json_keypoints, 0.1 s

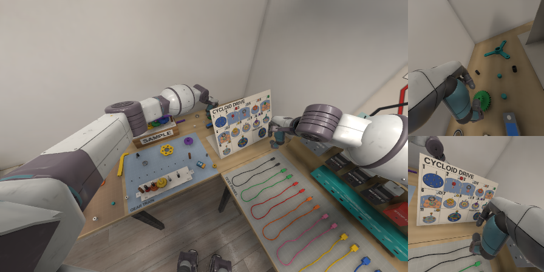R 546 -230 228, 0 0 -100, 100 0 0, 10, tips 24 37 133, 26 80 135, 9 54 93. L 918 72 35, 0 0 -100, -90 45 1, 19, tips 24 -31 134, 25 -86 136, 9 -54 93. Base. Head 9 50. Camera 124 11 710, 64 10 -76, 15 -99 0
{"right": {"points": [545.4, -230.4, 348.5, 530.7, -230.4, 228.5, 560.3, -230.3, 228.5], "thumb": [23.9, 36.7, 133.0], "index": [26.1, 79.5, 134.7], "middle": [8.7, 53.9, 92.8]}, "left": {"points": [918.3, 71.5, 155.5, 900.4, 80.5, 35.6, 935.1, 63.3, 35.4], "thumb": [24.0, -30.9, 133.6], "index": [25.2, -85.5, 135.5], "middle": [8.8, -54.3, 92.7]}, "base": [0.0, 0.0, 0.000], "head": [0.150, 0.871]}

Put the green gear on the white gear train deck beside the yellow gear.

{"right": {"points": [545.7, -230.5, 348.3, 530.8, -230.4, 228.3, 560.8, -230.3, 228.3], "thumb": [23.9, 36.8, 133.0], "index": [25.5, 79.3, 134.6], "middle": [8.7, 54.0, 92.9]}, "left": {"points": [918.1, 73.5, 137.5, 899.7, 81.4, 17.6, 935.2, 66.4, 17.4], "thumb": [24.1, -31.1, 133.6], "middle": [8.8, -54.3, 92.8]}, "base": [0.0, -0.1, 0.000]}
